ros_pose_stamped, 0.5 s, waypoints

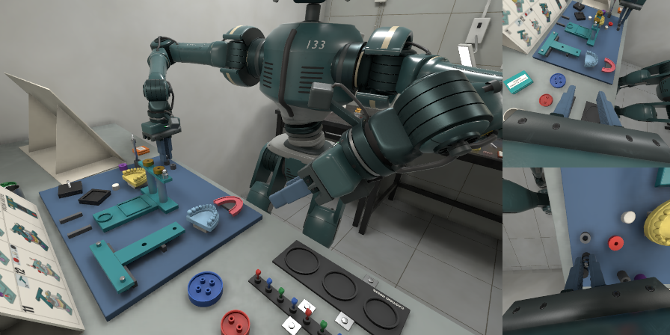R 314 -322 893, 0 0 -100, 100 6 0, 13. L 461 197 1041, 0 -71 -71, -100 0 0, 41. Base. Camera 759 342 1249, -72 -52 -46, -60 80 3
right_pose: {position: {x: 0.3144, y: -0.3217, z: 0.8935}, orientation: {x: -0.687, y: -0.726, z: 0.001, w: 0.001}}
right_gripper: {position: 0.0127}
left_pose: {position: {x: 0.4615, y: 0.1969, z: 1.0412}, orientation: {x: 0.654, y: -0.654, z: 0.271, w: 0.269}}
left_gripper: {position: 0.0405}
base: {forward: 0.0000, left: 0.0000, turn_left: 0.000}

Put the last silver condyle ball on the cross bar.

right_pose: {position: {x: 0.3404, y: -0.3028, z: 0.9486}, orientation: {x: -0.702, y: -0.712, z: 0.001, w: 0.001}}
right_gripper: {position: 0.0004}
base: {forward: -0.0001, left: -0.0002, turn_left: 0.000}
